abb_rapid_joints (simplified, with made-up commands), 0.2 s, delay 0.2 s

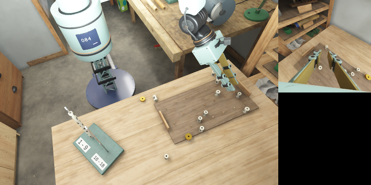R joints -38 55 114 8 -30 -4, 768 541 141, 56 35 -75, 54 -84 2, 30. Torso joints 240. Camera 1100 46 805, -57 12 -81, 36 93 -12
MoveAbsJ [-37.7,54.7,114.0,7.7,-30.3,-3.6], v10, fine, tool0;
g_MoveTo 29.5;
Set_torso [239.8];

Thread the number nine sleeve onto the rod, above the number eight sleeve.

MoveAbsJ [-39.0,59.4,106.5,0.4,-28.1,-0.3], v200, fine, tool0;
